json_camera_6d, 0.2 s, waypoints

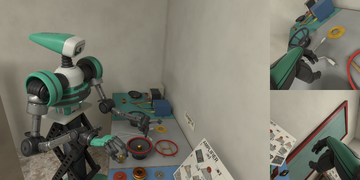R -56 276 744, 62 77 -17, 64 -61 -46, 29, tips 15 25 124, 23 68 125, 6 69 126, -10 40 66, -21 39 59. L 77 331 1353, 2 90 43, 6 43 -90, 29, tips 15 -25 124, 24 -68 125, 6 -69 125, -10 -40 66, -22 -39 59. Base. Camera 886, 2 -92 -38
{"right": {"position": [-0.056, 0.276, 0.744], "rotation": [0.455, -0.177, 0.873, 0.642, -0.614, -0.459], "gripper": 0.029, "thumb": [0.015, 0.025, 0.124], "index": [0.023, 0.068, 0.125], "middle": [0.006, 0.069, 0.126], "ring": [-0.010, 0.040, 0.066], "little": [-0.021, 0.039, 0.059]}, "left": {"position": [0.077, 0.331, 1.353], "rotation": [0.998, -0.043, 0.050, 0.063, 0.425, -0.903], "gripper": 0.029, "thumb": [0.015, -0.025, 0.124], "index": [0.024, -0.068, 0.125], "middle": [0.006, -0.069, 0.125], "ring": [-0.010, -0.040, 0.066], "little": [-0.022, -0.039, 0.059]}, "base": [0.000, 0.000, 0.000]}

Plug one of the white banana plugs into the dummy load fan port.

{"right": {"position": [-0.056, 0.276, 0.744], "rotation": [0.455, -0.176, 0.873, 0.643, -0.614, -0.459], "gripper": 0.029, "thumb": [0.015, 0.025, 0.124], "index": [0.023, 0.069, 0.125], "middle": [0.006, 0.069, 0.126], "ring": [-0.010, 0.040, 0.066], "little": [-0.021, 0.039, 0.060]}, "left": {"position": [0.077, 0.330, 1.356], "rotation": [0.998, -0.043, 0.047, 0.061, 0.424, -0.904], "gripper": 0.029, "thumb": [0.015, -0.024, 0.124], "index": [0.024, -0.069, 0.125], "middle": [0.006, -0.069, 0.125], "ring": [-0.010, -0.040, 0.066], "little": [-0.022, -0.039, 0.060]}, "base": [0.000, 0.000, 0.000]}
